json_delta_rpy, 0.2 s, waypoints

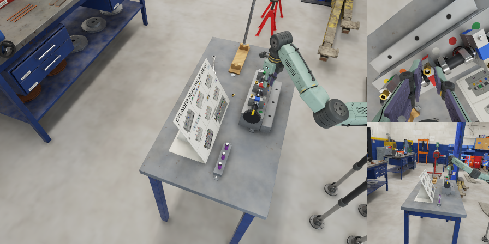R 745 130 179, 0 0 -100, 31 95 0, 21. Base. Camera 499 1117 1107, 38 -47 -80, -80 -60 -3

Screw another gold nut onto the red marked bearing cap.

{"arm": {"position": {"x": 0.0, "y": 0.0, "z": 1.0}, "rotation": {"roll": 0.0, "pitch": 0.0, "yaw": 6.7}, "grip": 0.23}, "base": {"forward": 0.0, "left": -0.1, "turn_left": 0.0}}
